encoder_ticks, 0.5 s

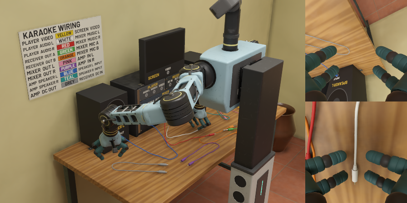R joints 55 53 -103 111 52 -62 77, 329 -200 12, 0 0 -100, 99 -11 0, 25, tips 19 -21 109, 19 21 109, -19 21 109, -19 -21 109. L joints 84 122 -106 119 94 -56 -127, 291 486 191, 26 -16 -95, 51 86 0, 57, tips 19 36 119, 19 -37 119, -19 -37 119, -19 36 119. Torso joints 814. Base. Camera -706 1323 1015, 61 -67 -41, -74 -67 -1
2677,2652,871,3312,2635,1341,2921,25,19,-21,109,19,21,109,-19,21,109,-19,-21,109,3009,3437,841,3407,3112,1415,599,57,19,36,119,19,-37,119,-19,-37,119,-19,36,119,814,0,0,2048

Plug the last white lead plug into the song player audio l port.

2646,2630,871,3257,2624,1382,2927,8,19,-11,109,19,12,109,-19,12,109,-19,-12,109,3009,3437,841,3407,3112,1415,599,57,19,37,119,19,-37,119,-19,-37,119,-19,36,119,814,0,0,2048
